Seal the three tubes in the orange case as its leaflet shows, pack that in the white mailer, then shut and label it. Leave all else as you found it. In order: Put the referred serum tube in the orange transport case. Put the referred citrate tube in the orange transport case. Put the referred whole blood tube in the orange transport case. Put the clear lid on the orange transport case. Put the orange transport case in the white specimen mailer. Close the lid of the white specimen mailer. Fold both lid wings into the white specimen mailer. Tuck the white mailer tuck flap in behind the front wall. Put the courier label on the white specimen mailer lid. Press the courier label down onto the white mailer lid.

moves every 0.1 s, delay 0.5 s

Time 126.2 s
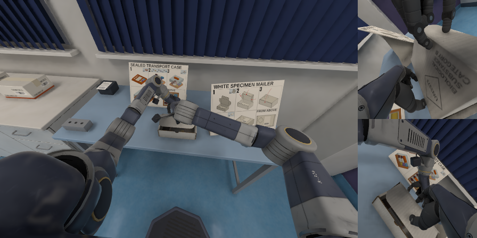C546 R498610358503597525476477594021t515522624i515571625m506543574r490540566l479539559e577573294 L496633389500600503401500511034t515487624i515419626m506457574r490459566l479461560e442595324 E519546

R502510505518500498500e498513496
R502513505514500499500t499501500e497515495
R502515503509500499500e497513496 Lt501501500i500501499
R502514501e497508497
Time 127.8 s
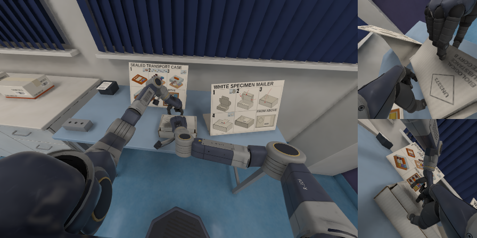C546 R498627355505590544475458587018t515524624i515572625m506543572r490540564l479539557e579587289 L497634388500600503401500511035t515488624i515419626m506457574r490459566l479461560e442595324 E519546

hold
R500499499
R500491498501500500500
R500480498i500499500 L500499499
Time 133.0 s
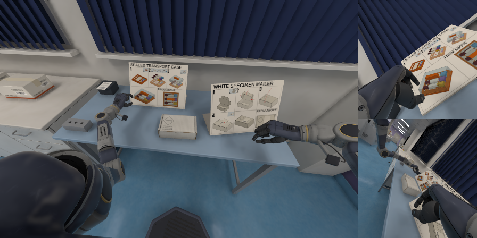C546 R585608323462590520421457543000t515537624i516556625m506543574r490540566l479539559e623588229 L421625416523561576483579442014t515474624i515433625m506457575r490459566l479461560e433622294 E519546

L495504503 B518545515
B521552518
B523556520
B523557520
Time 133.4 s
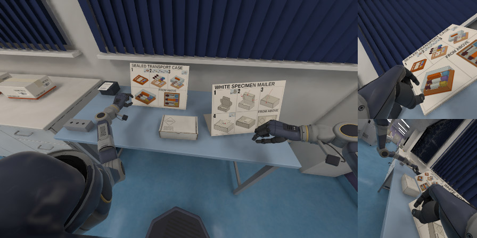C546 R585608324462590521421457543000t515537624i516556625m506543574r490540566l479539559e623588230 L420624417523561576482580442014t515474624i515433625m506457575r490459566l479461560e433623295 E519546

B523555519
B521551518
B518545516
B514536513
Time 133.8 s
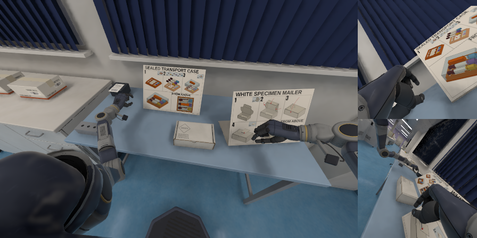C546 R585608324462590520421457543000t515537624i516556625m506543574r490540566l479539559e626588227 L420625416523561576482579442014t515474624i515433625m506457575r490459566l479461560e436622292 E519546

B510525509
B505512504
hold
hold
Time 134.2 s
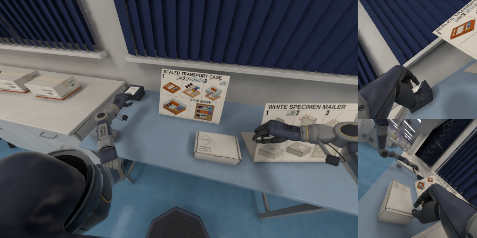C546 R586608323463590520421457543000t515537624i516556625m506543574r490540566l479539559e626588226 L421626416523561576482579442014t515474624i515433625m506457575r490459566l479461560e436622292 E519546

hold
hold
hold
hold
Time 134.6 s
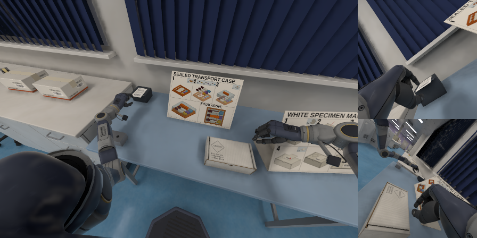C546 R586608322463591520420458543000t515537624i516556625m506543574r490540566l479539559e625588228 L421626415523561576483579442014t515474624i515433625m506457575r490459566l479461560e435623292 E519546

hold
hold
hold
R501501501 L499500500
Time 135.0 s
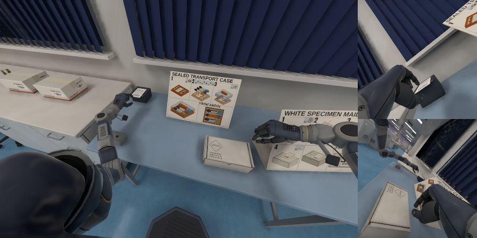C546 R585608323462590520421457543000t515537624i516556625m506543574r490540566l479539559e623588230 L420625416523561576482579442014t515474624i515433625m506457575r490459566l479461560e433622294 E519546

R506510510 L497502508
R511518518500499499500 L495503515
R509514514 L497502511
L498500503
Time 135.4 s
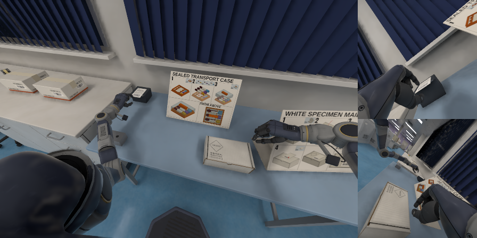C546 R585608323462590520421457543000t515537624i516556625m506543574r490540566l479539559e623588230 L421625416523561576482580442014t515474624i515433625m506457575r490459566l479461560e433622294 E519546

R500499498500500500500 L499499498500499500500
hold
hold
hold
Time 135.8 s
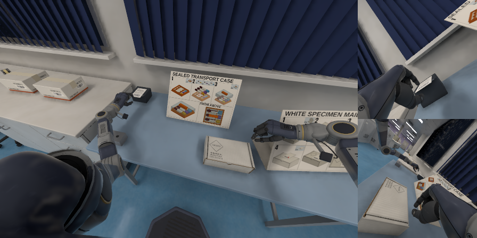C546 R589613328463591520420458543000t515537624i516556625m506543574r490540566l479539559e623588234 L419626421523561576482580442014t515474624i515433625m506457575r490459566l479461560e432620297 E519546

hold
hold
hold
hold
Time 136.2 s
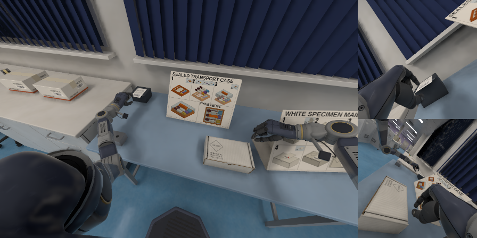C546 R589613329463591520420458543000t515537624i516556625m506543574r490540566l479539559e622589236 L419626421523561576483580442014t515474624i515433625m506457575r490459566l479461560e432620298 E519546

L499499499
L498499499
hold
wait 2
L502502507502499500500
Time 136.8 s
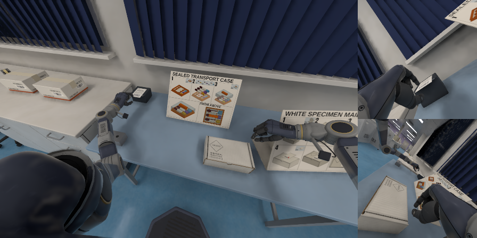C546 R589613329463591520420458543000t515537624i516556625m506543574r490540566l479539559e622588235 L419626421523561576483579442014t515474624i515433625m506457575r490459566l479461560e432620298 E519546

L504506516504499499500
L506505520505499499500
L506503520505499499500
L505501516504499499500
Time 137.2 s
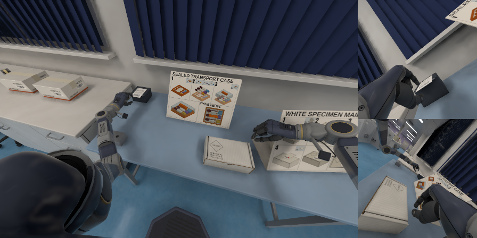C546 R589613329463591520420458543000t515537624i516556625m506543574r490540566l479539559e622588235 L419626421523561576483579442014t515474624i515433625m506457575r490459566l479461560e432619298 E519546

L503499510503500499500
L502498504
hold
L500499499
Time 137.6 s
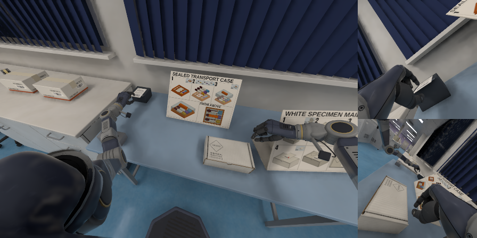C546 R589614329463591520420458543000t515537624i516556625m506543574r490540566l479539559e622588235 L420628428522556580485583446014t515474624i515433625m506457575r490459566l479461560e433616303 E519546

hold
Lt500494500i500503500
Lt500493500i500504500
Li500504500
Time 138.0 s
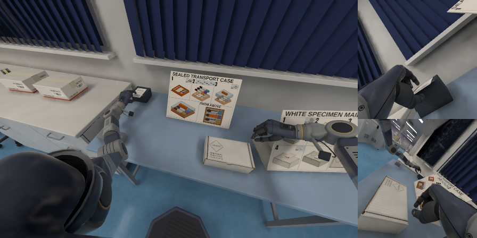C546 R589613329463591520420458543000t515537624i516556625m506543574r490540566l479539559e622588235 L422628432523553582486585449014t515474624i515433625m506457575r490459566l479461560e434611309 E519546

Lt500495500i500504500
Lt500496500i500504500
Lt500496500i500504500
Lt500495500i501505500
Lt500495500i501505500
Lt500495500i501505500
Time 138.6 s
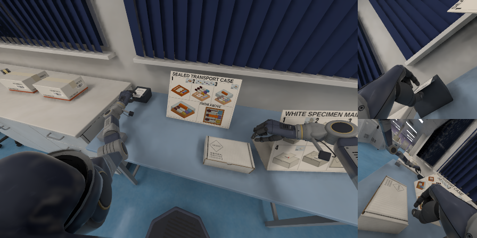C546 R589613329463591520420458543000t515537624i516556625m506543574r490540566l479539559e622588235 L422628432523553582486585449006t515468625i515436625m506457575r490459566l479461560e434611309 E519546

Lt500495500i500505500
L500498499t500498500i500502500
L500492498t501493498i501506498m500500499r500500499l500500499
L500483497t501488495i502511495m500500497r500500497l500500497
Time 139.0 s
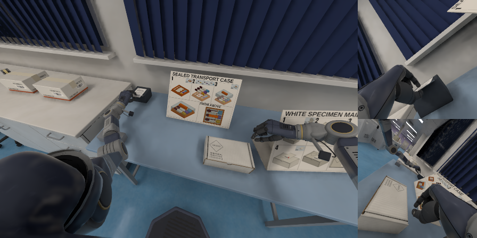C546 R589613329463591520420458543000t515537624i516556625m506543574r490540566l479539559e622588235 L422628432523553582486585449000t515463625i516441625m506457575r490459566l479461560e434611309 E519546

L499474496t501486494i502513494l501500497
L499467495499500500500m500500497r500500497
L501465494t501487495i502513495m500500497r500500497l501499498
L504465492498500501500t502487495m500500497l500500498e491503492
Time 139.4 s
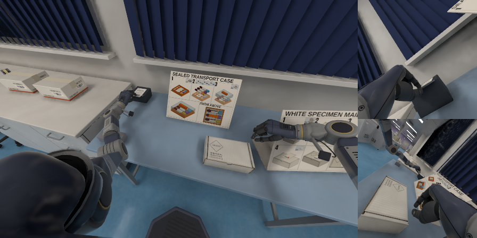C546 R589613329463591520420458543000t515537624i516556625m506543574r490540566l479539559e622588235 L422628432523553582486585449000t515460625i516445626m506457575r490459566l479461560e434611310 E519546

R500500499 L513468484496501502500m500500497r500500497l500500498
L524472475493502503500m500500497r500500497l500500498
L532476469491503504500
L537479466490503505500m500500497r500499497l500499498
